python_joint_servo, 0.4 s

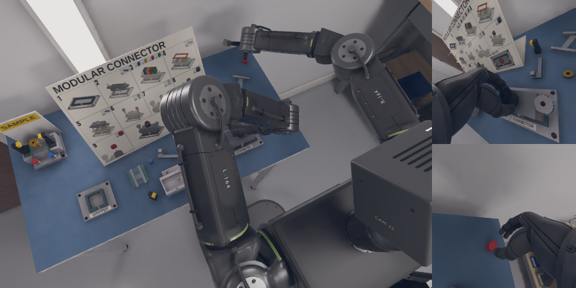R joints 93 15 -123 57 71 -64 98, 689 -186 895, 0 0 -100, 73 -69 0, 29, tips 13 19 105, 20 60 106, 6 60 105, -8 34 55, -18 33 50. L joints 116 -4 -124 114 85 -82 155, 405 -3 943, 0 0 -100, -75 -67 0, 30, tips 13 -18 104, 20 -60 105, 6 -60 105, -9 -34 54, -18 -33 49. Torso joints 724. Base. Camera 151 245 1711, 30 -19 -94, -44 -90 4
right.servo_j([1.627, 0.258, -2.153, 0.990, 1.237, -1.118, 1.705])
right.gripper.move(0.029)
right.move_thumb(0.013, 0.019, 0.105)
right.move_index(0.020, 0.060, 0.106)
right.move_middle(0.006, 0.060, 0.105)
right.move_ring(-0.008, 0.034, 0.055)
right.move_little(-0.018, 0.033, 0.050)
left.servo_j([2.032, -0.064, -2.155, 1.996, 1.481, -1.428, 2.705])
left.gripper.move(0.030)
left.move_thumb(0.013, -0.018, 0.104)
left.move_index(0.020, -0.060, 0.105)
left.move_middle(0.006, -0.060, 0.105)
left.move_ring(-0.009, -0.034, 0.054)
left.move_little(-0.018, -0.033, 0.049)
torso.move(0.724)
base.move(0.000, 0.000, 0.000)

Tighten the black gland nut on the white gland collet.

right.servo_j([1.627, 0.257, -2.152, 0.988, 1.237, -1.118, 1.704])
left.servo_j([2.036, -0.039, -2.165, 2.047, 1.391, -1.392, 2.637])
left.gripper.move(0.014)
left.move_thumb(0.013, -0.032, 0.101)
left.move_index(0.020, -0.054, 0.104)
left.move_middle(0.005, -0.054, 0.104)
left.move_ring(-0.008, -0.034, 0.051)
left.move_little(-0.017, -0.033, 0.046)
